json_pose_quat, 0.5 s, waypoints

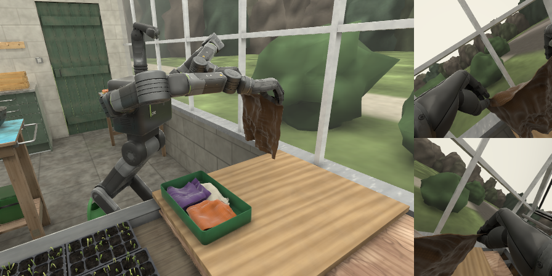R 638 17 1153, 47 39 -79, 74 32 60, 0, tips 14 39 125, 21 51 126, 3 49 126, -12 47 122, -28 49 109. L 450 159 1181, 51 25 -82, -64 -52 -56, 0, tips 15 -34 124, 22 -48 125, 4 -46 125, -12 -47 122, -28 -49 109. Base. Camera 747 -994 1379, -36 86 -36, 93 37 -4
{"right": {"position": [0.638, 0.017, 1.153], "rotation": [0.104, 0.495, 0.807, 0.306], "gripper": 0.000, "thumb": [0.014, 0.039, 0.125], "index": [0.021, 0.051, 0.126], "middle": [0.003, 0.049, 0.126], "ring": [-0.012, 0.047, 0.122], "little": [-0.028, 0.049, 0.109]}, "left": {"position": [0.450, 0.159, 1.181], "rotation": [0.239, -0.853, 0.428, -0.179], "gripper": 0.000, "thumb": [0.015, -0.034, 0.124], "index": [0.022, -0.048, 0.125], "middle": [0.004, -0.046, 0.125], "ring": [-0.012, -0.047, 0.122], "little": [-0.028, -0.049, 0.109]}, "base": [0.000, 0.000, 0.000]}

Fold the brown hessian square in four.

{"right": {"position": [0.637, 0.015, 1.159], "rotation": [0.121, 0.438, 0.853, 0.257], "thumb": [0.017, 0.059, 0.118], "index": [0.020, 0.038, 0.121], "middle": [0.004, 0.042, 0.123], "ring": [-0.012, 0.048, 0.122], "little": [-0.027, 0.050, 0.109]}, "left": {"position": [0.437, 0.161, 1.161], "rotation": [0.228, -0.854, 0.431, -0.183], "thumb": [0.017, -0.050, 0.118], "index": [0.020, -0.038, 0.120], "middle": [0.005, -0.043, 0.123], "ring": [-0.012, -0.048, 0.122], "little": [-0.028, -0.050, 0.109]}}
